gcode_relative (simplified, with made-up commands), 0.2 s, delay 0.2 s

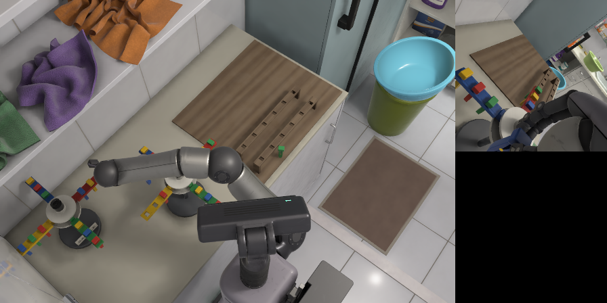R 488 -51 1078, 1 0 -100, -3 -100 0, 11, tips 13 26 104, 20 50 105, 5 50 105, -8 36 47. Base. Camera -100 219 2282, 32 -35 -88, -78 -63 -4

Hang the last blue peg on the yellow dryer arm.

G91 G1 X-4.9 Y8.5 Z-25.0 A-0.1 B-0.2 C0.4 S0.0
